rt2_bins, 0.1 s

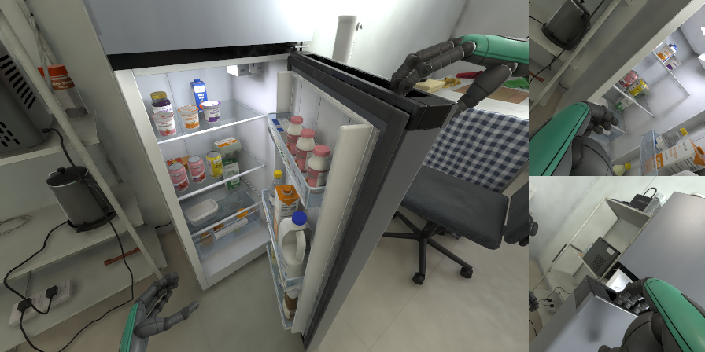R 513 -233 505, 12 58 -81, 15 79 59, 56, tips 15 11 124, 21 82 125, 4 82 125, -13 83 121, -27 85 109. L 403 186 129, 70 -70 -17, -69 -72 13, 80, tips 15 1 124, 21 -94 126, 4 -94 125, -13 -95 122, -28 -96 107. Base. Head 0 24. Camera 197 0 613, 79 0 -61, 0 -100 0

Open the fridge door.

0 131 118 128 128 128 130 107 128 128 128 128 128 128 128 128 128 128 128 128 128 128 128 128 128 128 128 128 128 42 128 128 128 128 128 128 128 128 128 128 128 128 128 128 128 128 128 128 128 128
